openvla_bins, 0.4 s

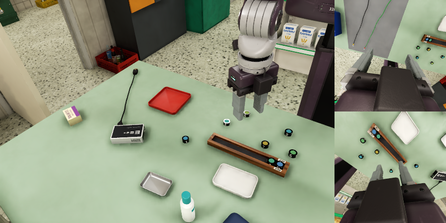R 197 -4 605, 12 75 65, -93 31 -19, 47. L 448 28 423, 12 76 64, -83 -29 48, 94. Camera 1381, -12 -76 -64

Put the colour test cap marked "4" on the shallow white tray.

170 181 127 119 77 86 108 128 128 127 128 128 128 255
